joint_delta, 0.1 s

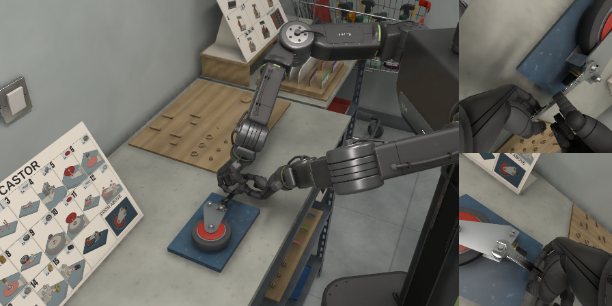R joints 93 10 -120 76 81 -67 115, 570 -35 55, -20 25 -95, 70 -65 -31, 2, tips 14 27 90, 15 48 92, 6 37 53, -8 36 47, -18 35 43. L joints 88 10 -131 100 3 -42 -68, 537 -78 62, 77 -63 0, 0 0 100, 14, tips 12 -26 105, 20 -53 106, 5 -53 105, -8 -34 55, -18 -33 50. Torso joints 771. Base. Camera 709 924 938, -10 -79 -61, -99 13 0

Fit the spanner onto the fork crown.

R499498500497501500498498t502509495i501494497m500500500r500500500l500500500 L494501518486517510473494t501495499i500503499m500502499r499500500l500500501 B500500500
